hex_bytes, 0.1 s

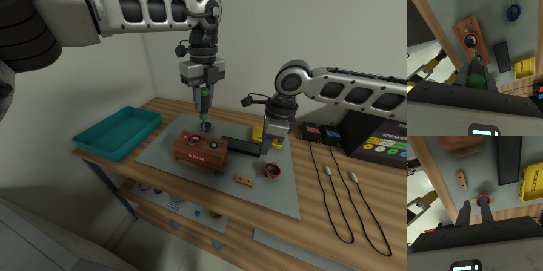R 189 300 299, 1 100 0, 36 -1 93, 22. L 0 194 375, 1 100 1, 84 -1 55, 29. Base. Head 0 40. Camera 1295, 0 64 77, 100 0 0

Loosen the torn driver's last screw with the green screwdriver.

800800800800800800CBB8027F78007E87F5521FFF800800800800800
